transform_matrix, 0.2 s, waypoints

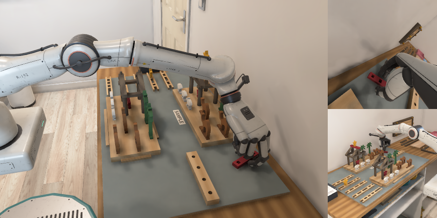R 874 -222 38, 0 0 -100, 38 -92 0, 40, tips 21 36 176, 34 97 178, 9 97 178, -14 57 94, -30 55 84. Base. Camera 472 -778 630, 18 82 -54, 97 -22 -1
matrix: 0.925 0.380 0.004 0.874 0.380 -0.925 -0.002 -0.222 0.003 0.003 -1.000 0.038; gripper: 0.040; thumb: 0.021 0.036 0.176; index: 0.034 0.097 0.178; middle: 0.009 0.097 0.178; ring: -0.014 0.057 0.094; little: -0.030 0.055 0.084
base: 0.000 0.000 0.000

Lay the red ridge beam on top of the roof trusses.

matrix: 0.925 0.380 0.004 0.874 0.380 -0.925 -0.002 -0.223 0.003 0.003 -1.000 0.035; little: -0.030 0.056 0.084
